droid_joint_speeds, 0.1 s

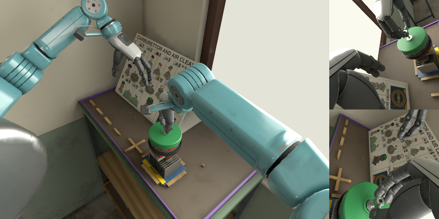R joints 137 34 -102 102 103 -59 30, 527 -62 215, -3 1 -100, 76 65 -1, 17, tips 15 30 124, 24 62 125, 6 63 125. L joints 115 22 -62 55 105 -95 -38, 604 123 265, 1 0 -100, -19 98 0, 96, tips 15 12 123, 24 -106 124, 6 -106 125. Torso joints 198. Base. Camera 160 -263 620, 67 38 -64, 52 -85 4

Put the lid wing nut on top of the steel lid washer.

[-0.03, 0.04, -0.02, 0.06, -0.05, 0.03, 0.02, 0.98, 0.000, 0.000, 0.000, 0.000, 0.000, 0.000, 0.000, 0.000, 0.000, 0.00, -0.01, 0.00, -0.01, 0.00, 0.00, 0.00, 0.00, 0.000, 0.000, 0.000, 0.000, 0.000, 0.000, 0.000, 0.000, 0.000, 0.000, 0.000, 0.000, 0.00]
